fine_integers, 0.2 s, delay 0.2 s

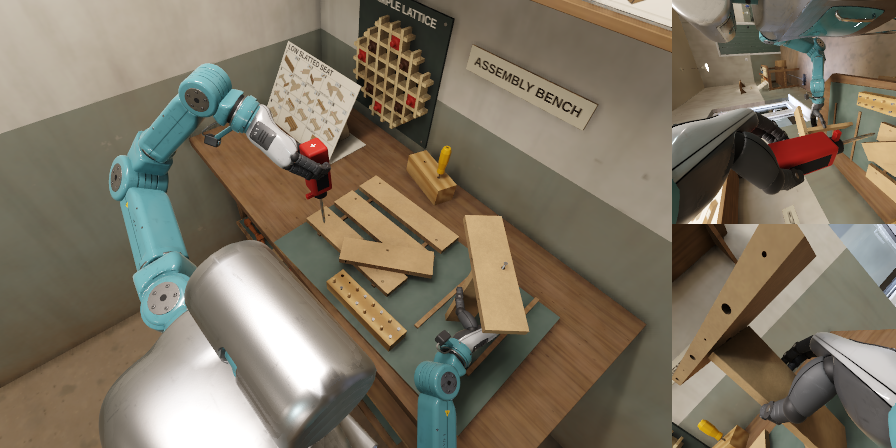R 563 -90 185, 77 64 0, 64 -77 0, 59, tips 15 8 124, 23 83 125, 6 83 125. L 396 248 474, 74 -22 -63, 28 96 -1, 36, tips 16 -21 124, 24 -72 125, 6 -71 125. Base. Camera 22 -173 959, 46 45 -77, 70 -72 0
56271,-8982,18452,-18222,-6555,-18252,5948,1476,834,12430,2315,8279,12527,635,8284,12540,39642,24788,47372,3122,22399,-1562,3554,1630,-2104,12410,2357,-7171,12536,649,-7145,12500,0,0,0

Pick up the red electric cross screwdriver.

57089,-8166,18373,-18238,-6544,-18235,4453,2051,4935,11529,2304,6279,12227,610,6315,12118,45264,15834,50528,3403,22658,-1700,2097,1963,-5702,11110,2142,-5192,11995,560,-5289,11794,-7,22,-1
